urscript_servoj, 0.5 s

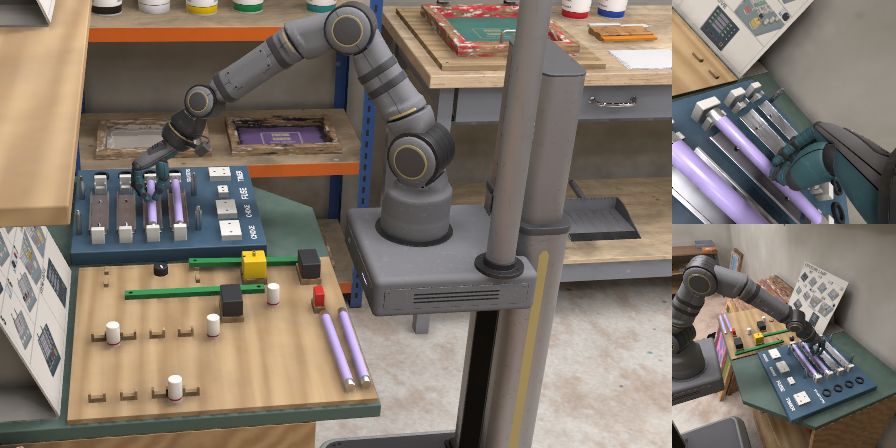R joints 37 29 20 101 14 18 -35, 555 -135 69, 0 0 -100, 100 0 0, 2, tips 12 33 104, 18 47 105, 3 47 105. Torso joints 524. Base. Camera 558 1709 969, -18 -87 -46, -98 17 5
servoj([0.6459, 0.5016, 0.3413, 1.7590, 0.2482, 0.3064, -0.6112])
rq_move(249)
set_thumb([0.012, 0.033, 0.104])
set_index([0.018, 0.047, 0.105])
set_middle([0.003, 0.047, 0.105])
set_torso([0.524])
set_base([0.000, 0.000, 0.0000])

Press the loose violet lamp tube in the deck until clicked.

servoj([0.6474, 0.5354, 0.3447, 1.7617, 0.2473, 0.2752, -0.6220])
rq_move(247)
set_thumb([0.012, 0.032, 0.105])
set_middle([0.004, 0.047, 0.105])
